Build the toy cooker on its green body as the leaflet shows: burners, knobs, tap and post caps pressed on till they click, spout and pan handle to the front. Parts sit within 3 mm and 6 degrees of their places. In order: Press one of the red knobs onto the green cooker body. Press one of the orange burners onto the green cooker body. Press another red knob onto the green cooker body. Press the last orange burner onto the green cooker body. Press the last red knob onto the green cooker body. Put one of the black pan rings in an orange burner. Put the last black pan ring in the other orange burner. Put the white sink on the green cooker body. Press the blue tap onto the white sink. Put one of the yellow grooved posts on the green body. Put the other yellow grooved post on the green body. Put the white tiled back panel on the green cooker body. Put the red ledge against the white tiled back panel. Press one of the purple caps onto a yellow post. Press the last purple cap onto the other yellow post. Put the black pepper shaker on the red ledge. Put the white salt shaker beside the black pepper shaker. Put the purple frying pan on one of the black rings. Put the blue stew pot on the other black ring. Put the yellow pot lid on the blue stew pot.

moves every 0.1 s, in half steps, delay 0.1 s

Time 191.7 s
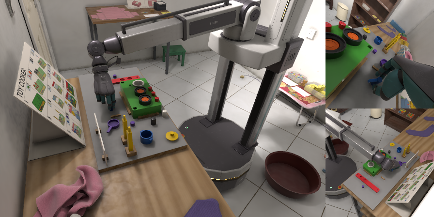C538 R447648443500600500539500408020t515530622i523566623m506565623r491531578l482532570e455595479

Rt500505500i500495499m500495500
Rt500504500i500496499m500495500
Rt500499500i500499500m500495500
Rt500502499i500503500m500499499
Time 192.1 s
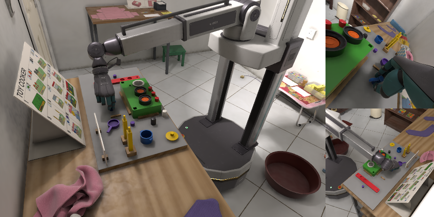C538 R447649443500600500538500408011t515534623i524561622m506559623r491531578l482532570e455595479

Rt501510497i499499500m500497498r500500498l500500499
Rt502516494i499496499m500495497r500499496l501499496
Rt500508497i500497499m500496498l502499496
Rt500508497i500496499m500494498r500499496l502499496
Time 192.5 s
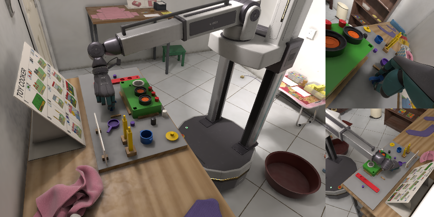C538 R447649443500600500538500408009t516537622i523562623m506559623r491531577l482532568e455595479

R500496502t500510496i499494499m499493497r500499496l501499496
R502478506500502500500r500499496l501499496
R508456514500508500500t500511496m499493497r500499496l501499496
R522444540500520500500m500493497r500499496l501500497
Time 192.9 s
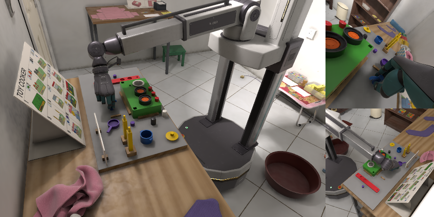C538 R447647444500600500538500407008t515537621i523562623m506558623r492530572l484530563e455594479

R535442568498532500500t501512495r500499496l500500498
R543448586498540500500t501513495i499494499m500493497r500499496l500500498
R547456592498544500500t501515494i499493498m500492496r500499496
R549468595498546500500t501516493i499492498m500491496r500500496l500501499
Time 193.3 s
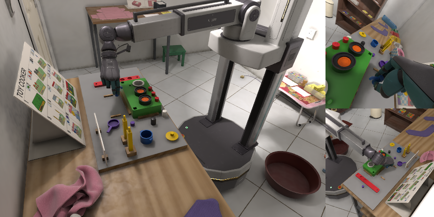C538 R453635456500600499518499402008t515537621i523561623m506558623r492528568l484530559e468584494

R547480590498544500500l500501499
R535502570500534498500t501516494
R522518544500522498500r500500497
R508518520
